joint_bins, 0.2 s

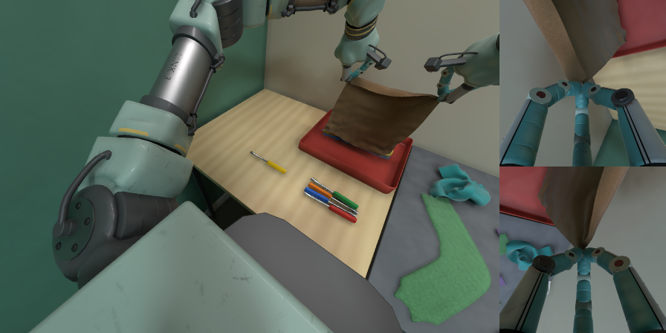R joints 122 13 -111 67 -104 77 -146, 700 -69 279, 57 6 -82, 82 -5 57, 0, tips 0 -8 148, 6 4 148, -5 5 148. L joints 119 25 -109 73 -109 78 -151, 701 159 264, 57 -5 -82, -82 -4 -57, 0, tips 0 6 146, 8 -5 145, -4 -4 146. Torso joints 251. Base. Camera 86 50 482, 49 41 -77, 64 -77 0

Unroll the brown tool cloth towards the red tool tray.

126 127 128 125 126 125 130 18 128 128 128 128 128 128 128 128 128 126 127 128 125 127 125 127 4 128 128 128 128 128 128 128 128 128 128 128 128 128
